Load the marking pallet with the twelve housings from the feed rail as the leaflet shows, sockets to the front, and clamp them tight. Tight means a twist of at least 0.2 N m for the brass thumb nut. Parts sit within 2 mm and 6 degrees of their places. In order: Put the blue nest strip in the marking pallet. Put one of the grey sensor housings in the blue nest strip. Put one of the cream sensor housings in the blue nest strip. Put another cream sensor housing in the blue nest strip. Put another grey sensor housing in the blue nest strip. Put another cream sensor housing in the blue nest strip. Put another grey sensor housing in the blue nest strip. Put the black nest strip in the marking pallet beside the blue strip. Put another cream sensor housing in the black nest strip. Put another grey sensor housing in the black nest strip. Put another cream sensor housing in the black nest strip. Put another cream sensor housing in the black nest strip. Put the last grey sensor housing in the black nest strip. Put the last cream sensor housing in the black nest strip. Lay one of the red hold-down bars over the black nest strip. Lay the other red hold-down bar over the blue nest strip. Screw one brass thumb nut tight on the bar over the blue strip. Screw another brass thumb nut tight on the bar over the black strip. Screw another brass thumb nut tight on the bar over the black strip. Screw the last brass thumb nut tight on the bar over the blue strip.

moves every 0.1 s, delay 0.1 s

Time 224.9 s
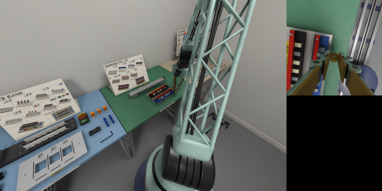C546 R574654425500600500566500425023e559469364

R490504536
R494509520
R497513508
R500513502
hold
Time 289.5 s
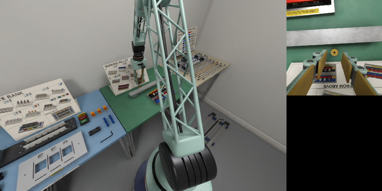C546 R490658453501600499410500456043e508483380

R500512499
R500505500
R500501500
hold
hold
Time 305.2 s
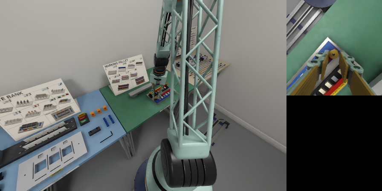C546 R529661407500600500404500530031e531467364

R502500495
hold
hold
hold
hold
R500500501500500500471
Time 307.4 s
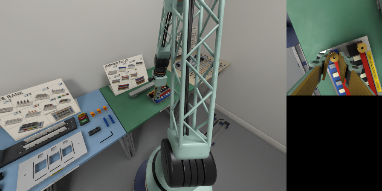C546 R529661405500600500487500599024e531467363

R500500500500522500500
hold
hold
R500500500500518500500
R500500500500535500500
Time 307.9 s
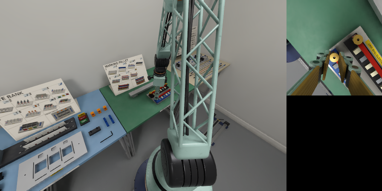C546 R529661405500600500514500599024e531467363

R500500500500543500500
R500500500500542500500
R500500500500530500500
R500499500500514500500
hold
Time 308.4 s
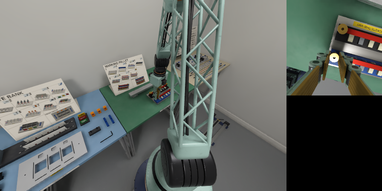C546 R529662405500600500570500571024e531467363

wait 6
R500498500500500500513
hold
hold
hold
hold
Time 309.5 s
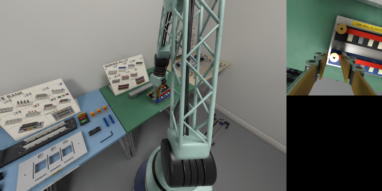C546 R529661406500600500571500571037e531466363

R500501500
R500499500
R500495500
R500487499
R500477499
R500467499500500500540
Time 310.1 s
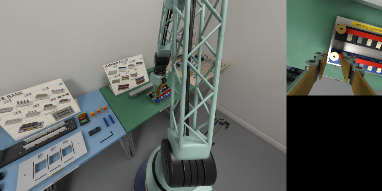C546 R529657405500600500571500571037e531465360

R500458497500500500540
R501451494499500500540
R501444492499500500540
R501442492499500500532
R500450493
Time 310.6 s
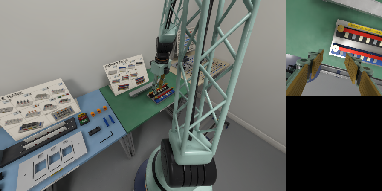C546 R530633403500600501571499571070e532452338

R500465495
R500483498
R500494499
hold
hold
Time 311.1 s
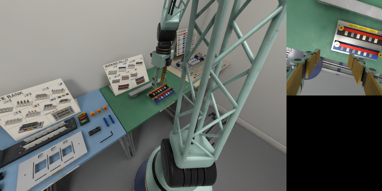C546 R530620401500600501571500571080e533446323

hold
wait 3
R500501500
hold
hold
hold
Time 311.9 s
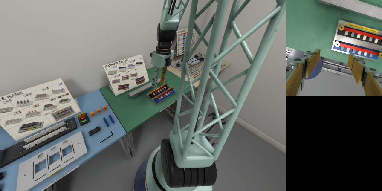C546 R530620401500600500571500571080e533447324

hold
hold
hold
hold
hold
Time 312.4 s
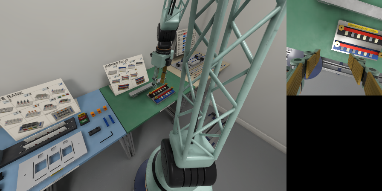C546 R530620401500600500571500571080e533447324

hold
hold
hold
hold
hold
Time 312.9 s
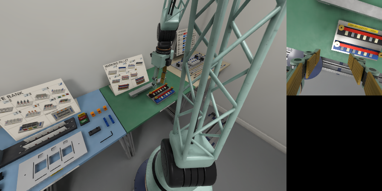C546 R530620401500600500571500571080e533447324

done
